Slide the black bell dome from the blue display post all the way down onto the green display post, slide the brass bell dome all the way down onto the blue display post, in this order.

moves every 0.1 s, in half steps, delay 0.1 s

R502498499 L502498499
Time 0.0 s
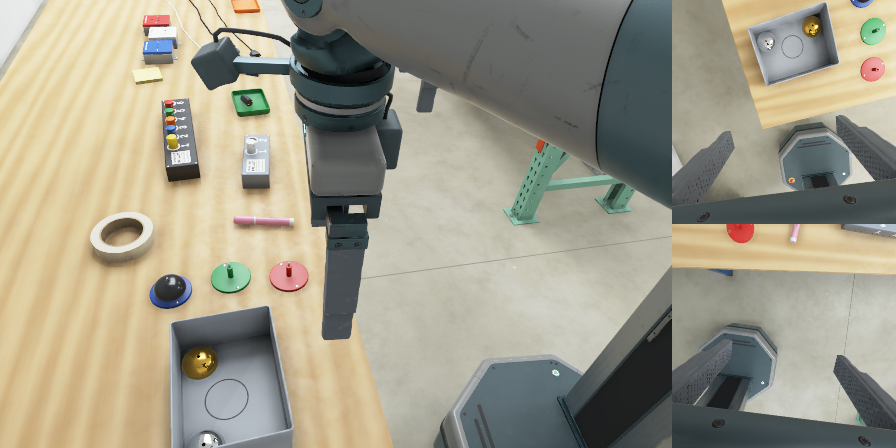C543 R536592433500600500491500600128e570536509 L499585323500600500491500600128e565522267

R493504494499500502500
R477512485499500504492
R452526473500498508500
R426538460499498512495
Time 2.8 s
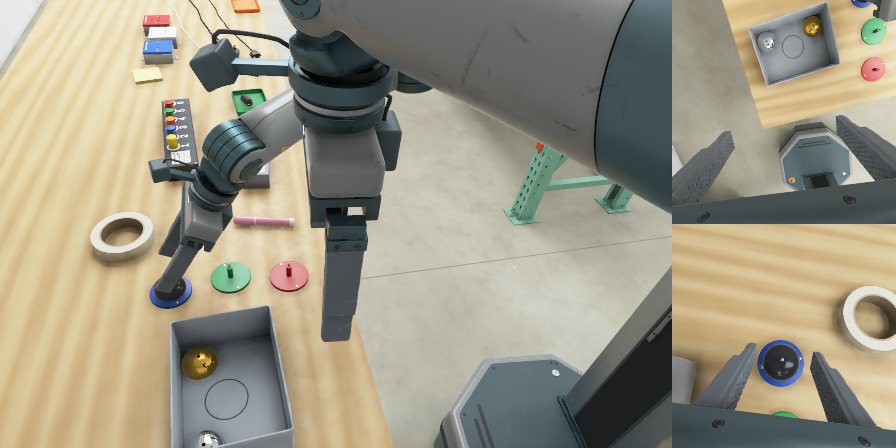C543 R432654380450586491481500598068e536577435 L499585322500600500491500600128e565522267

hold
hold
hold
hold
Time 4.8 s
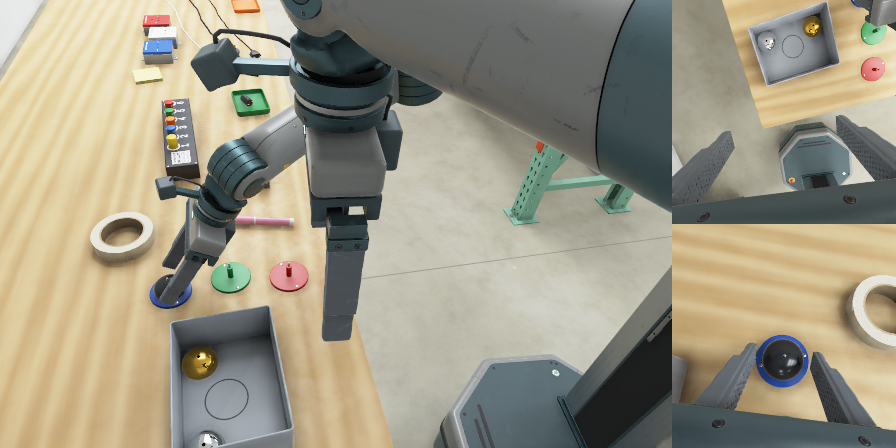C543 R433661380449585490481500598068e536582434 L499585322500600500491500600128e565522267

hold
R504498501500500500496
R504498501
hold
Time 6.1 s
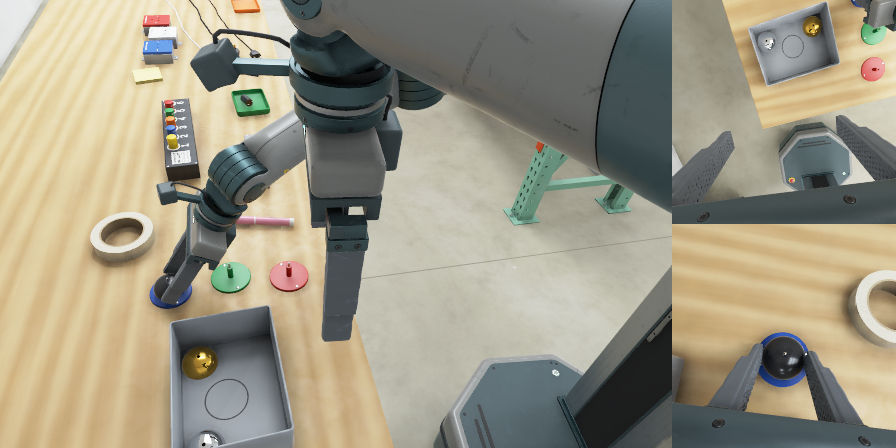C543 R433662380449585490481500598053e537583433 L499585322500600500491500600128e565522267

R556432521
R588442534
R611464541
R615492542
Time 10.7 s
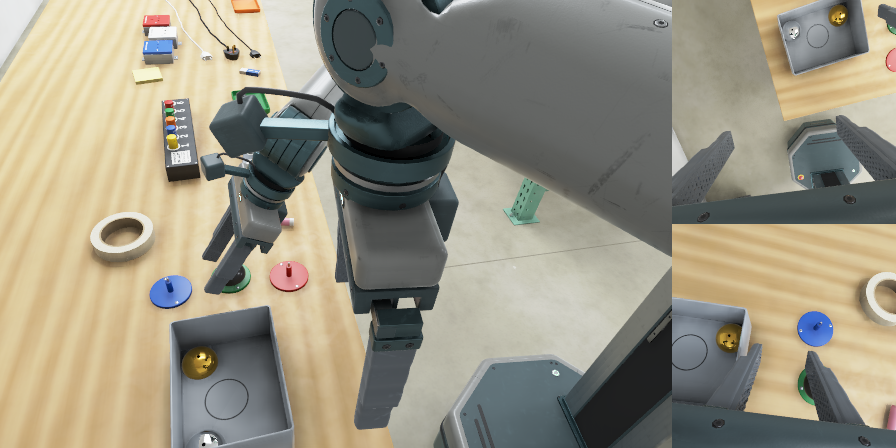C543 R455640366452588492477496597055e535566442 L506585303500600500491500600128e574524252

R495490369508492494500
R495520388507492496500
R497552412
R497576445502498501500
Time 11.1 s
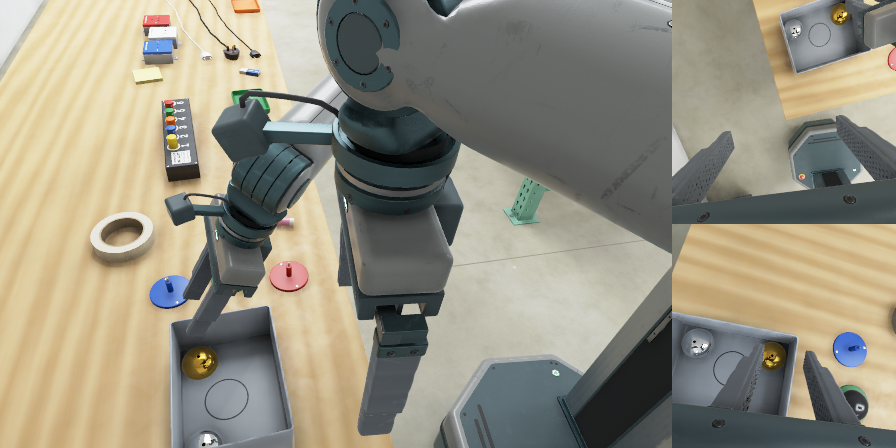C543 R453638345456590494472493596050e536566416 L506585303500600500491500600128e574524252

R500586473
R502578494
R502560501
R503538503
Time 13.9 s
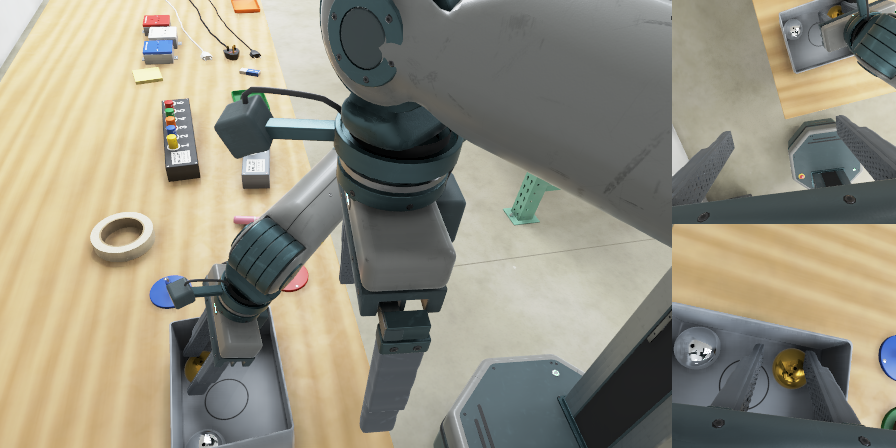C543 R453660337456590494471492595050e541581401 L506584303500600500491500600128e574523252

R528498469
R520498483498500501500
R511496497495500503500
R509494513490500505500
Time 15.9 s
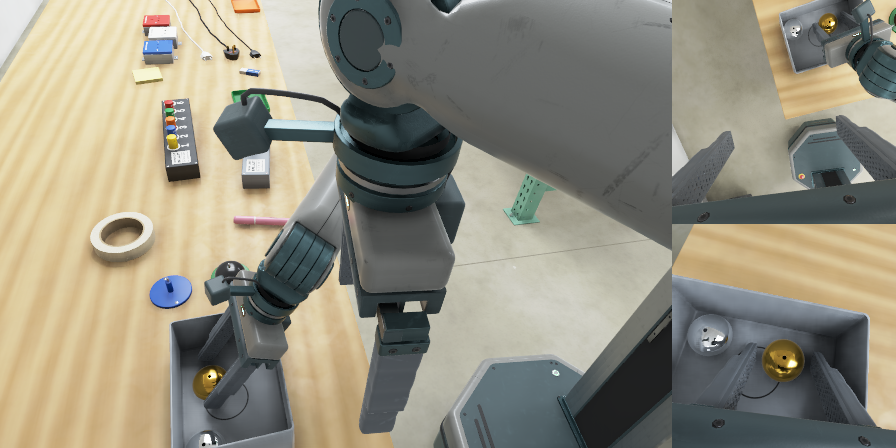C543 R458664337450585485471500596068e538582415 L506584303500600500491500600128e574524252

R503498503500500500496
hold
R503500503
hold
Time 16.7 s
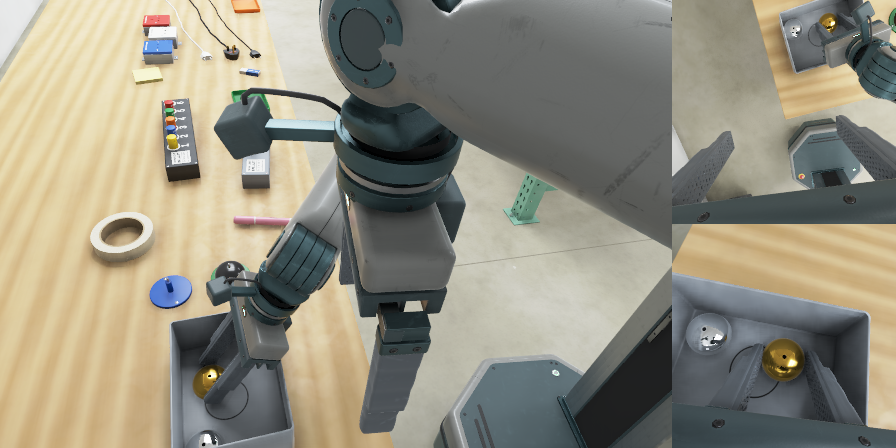C543 R458664337450585485471500596052e538582415 L506584303500600500491500600128e574524252

R504494501500500500490
R504482501
R504462501
R501430502
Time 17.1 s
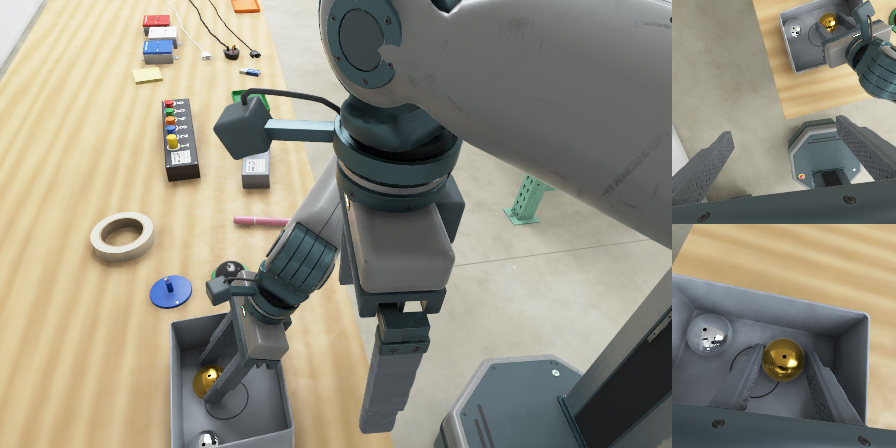C543 R458663337450585485471500596052e538582415 L506584303500600500491500600128e574524252

R501404504
R500382508
R494374519
R475398549
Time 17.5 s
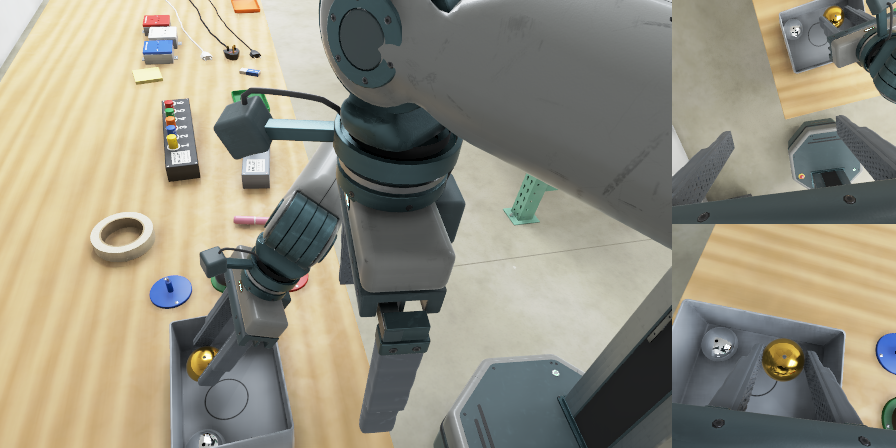C543 R457649337450585485471500596052e536574418 L506584303500600500491500600128e574524252

R457434583
R440474612
R430496623
R429508629
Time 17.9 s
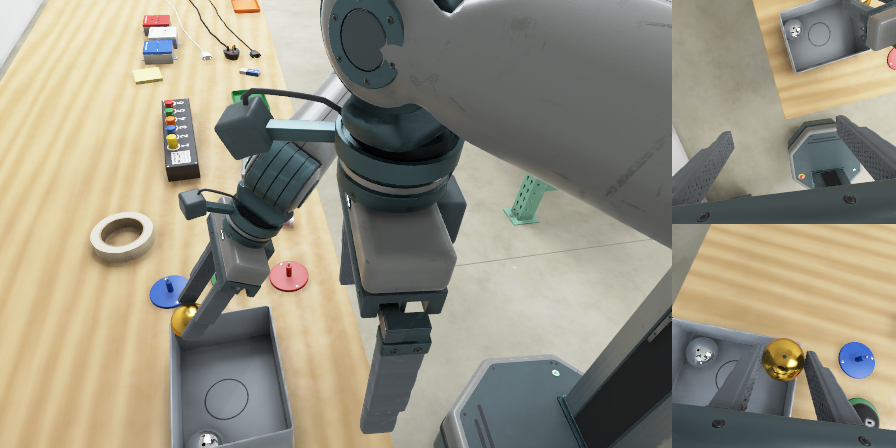C543 R450639349450585485471499596052e535567426 L506584303500600500491500600128e574524252

R429514627
R435518621
R443524608
R453534590
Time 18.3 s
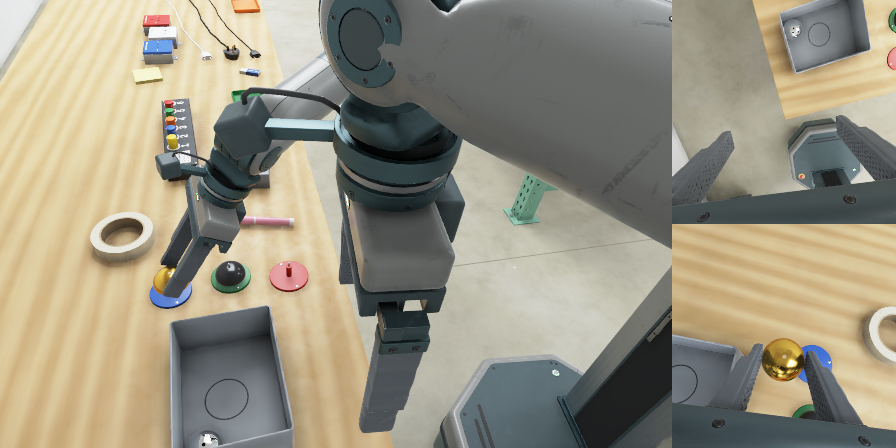C543 R439642369450585485471500596052e535569436 L506584303500600500491500600128e574524252

R462542572
R475554549
R488564528
R499562512
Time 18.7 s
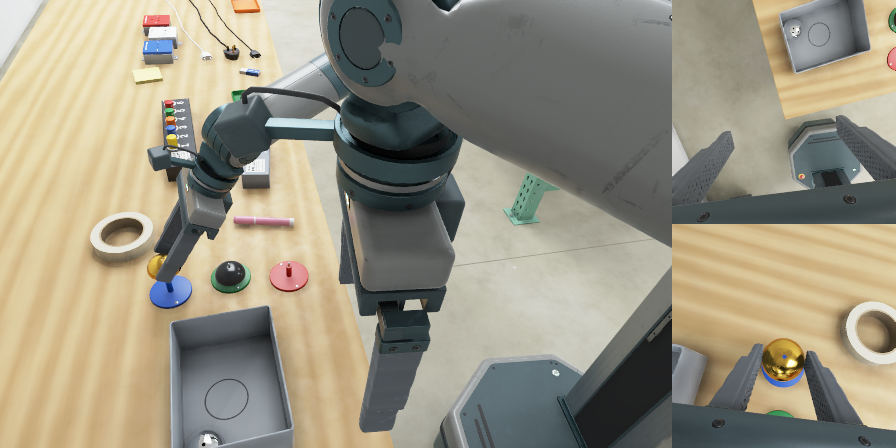C543 R433649379450585485471500596052e535574439 L506584303500600500491500600128e575524252

R503550505
R503530503
hold
hold
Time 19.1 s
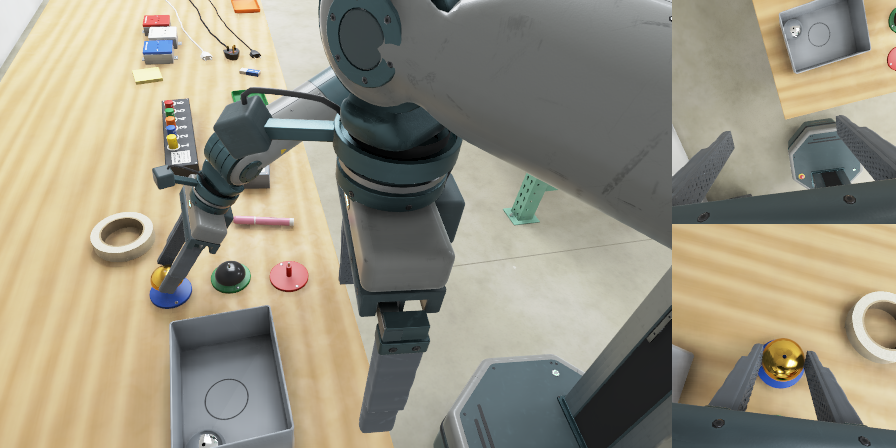C543 R432657380450585485471500596052e536579437 L506584303500600500491500600128e574524252

hold
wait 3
R504498499
hold
hold
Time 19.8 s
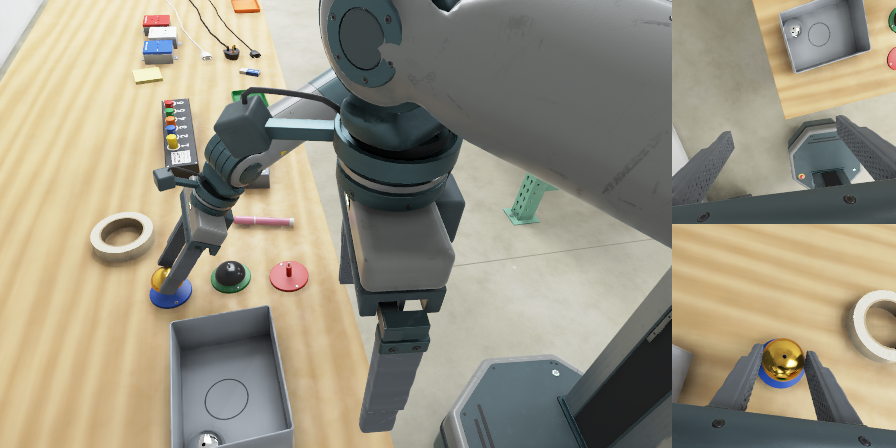C543 R432657380450585485471500596052e536580436 L506584303500600500491500600128e574524252

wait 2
R506498502
R506502502
R506508502
R506512502
R504512501
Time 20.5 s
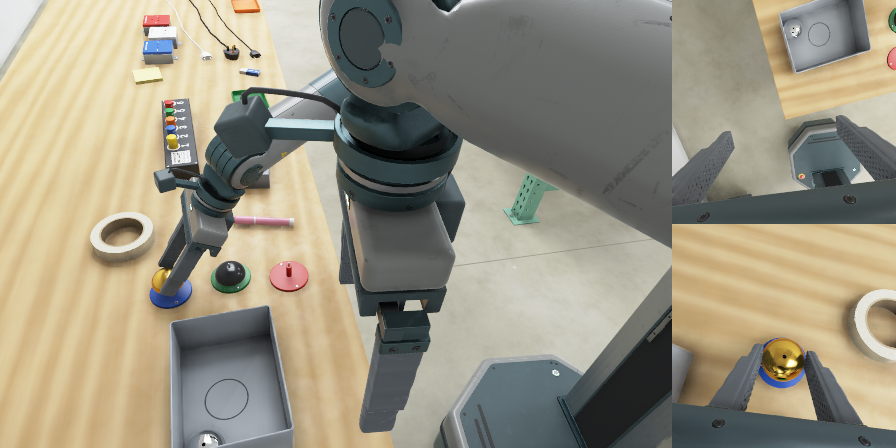C543 R433658380450585485471500596052e536580436 L506584303500600500491500600128e574524252

R504512501
R504512501
R504512501
R504512501
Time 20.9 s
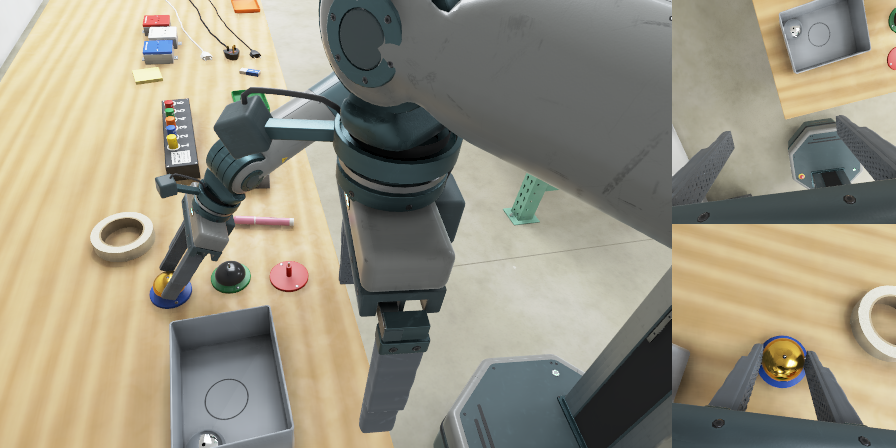C543 R433660380450585485471500596052e536582436 L506584303500600500491500600128e574524252

R506510502
R506506502
hold
hold
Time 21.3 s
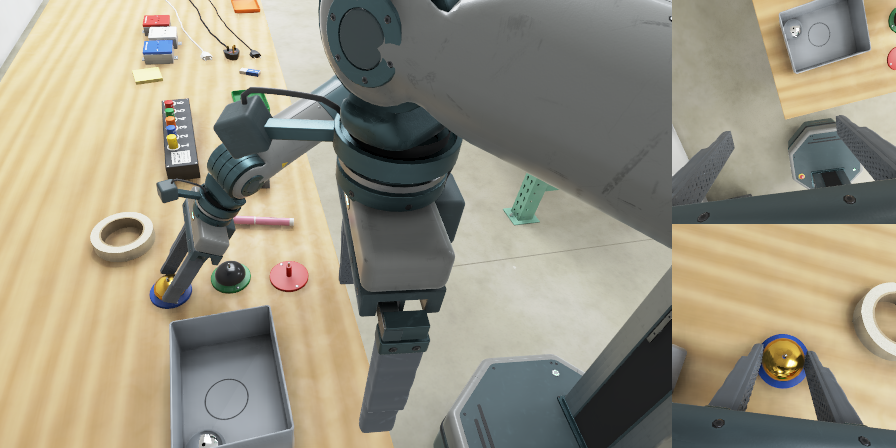C543 R433663380450585485471500596052e537583435 L506584303500600500491500600128e574524252

R506500502500500500515
hold
hold
hold
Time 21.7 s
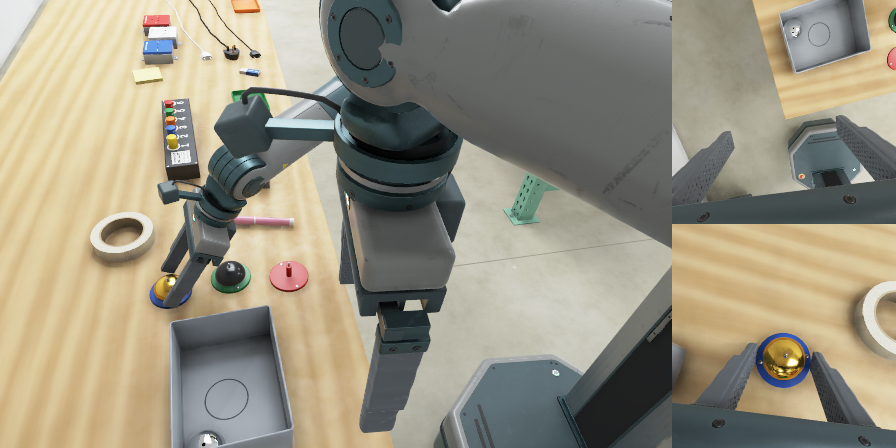C543 R433663380450585485471500596067e537583435 L506584303500600500491500600128e574524252

R503490503
R504466501
R504436501
R510400503
R515376505
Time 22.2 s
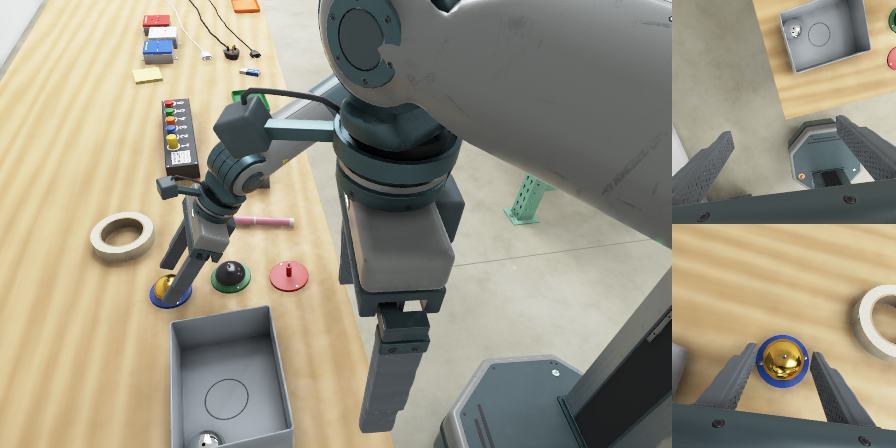C543 R433659380450585485471499596067e536581436 L506584303500600500491500600128e574524252

R526372510
R538384511
R540410512
R536436511
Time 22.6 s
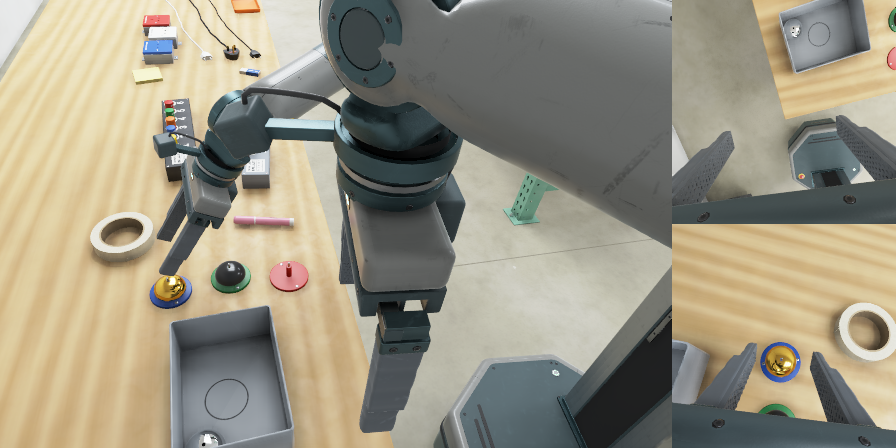C543 R435643380449585485471499596067e535569445 L506584303500600500491500600128e574524252

R525462507
hold
hold
hold
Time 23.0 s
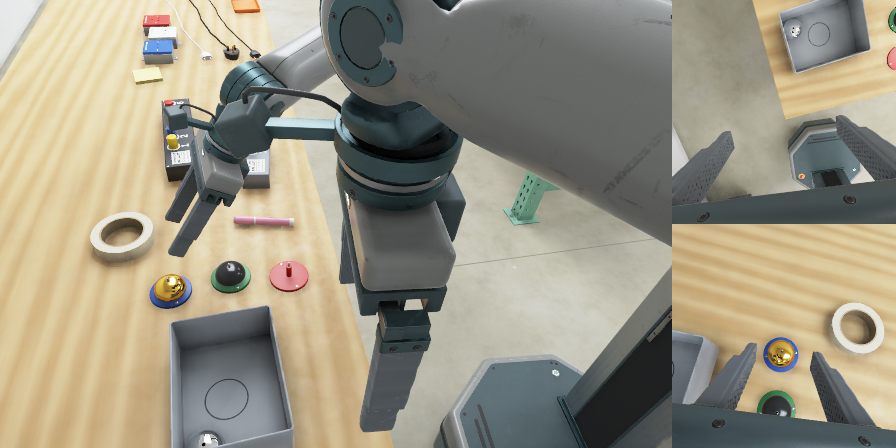C543 R440633382449585485471499596067e536564450 L506584303500600500491500600128e574524252

hold
hold
hold
hold
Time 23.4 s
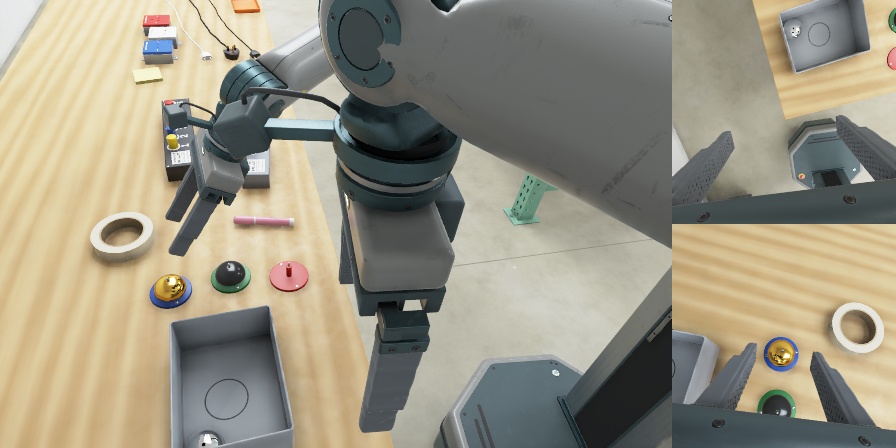C543 R440633382450585485471499596067e536564450 L506584303500600500491500600128e574524252

hold
hold
hold
hold
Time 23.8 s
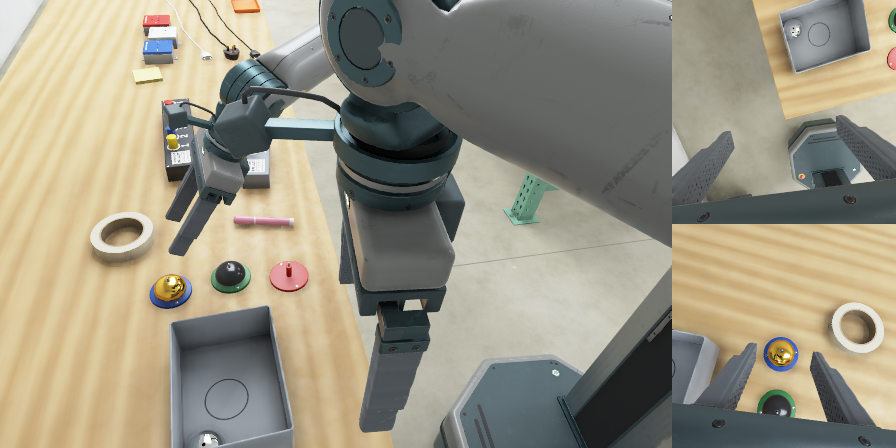C543 R440633382450585485471499596067e536564451 L506584303500600500491500600128e574524252

done
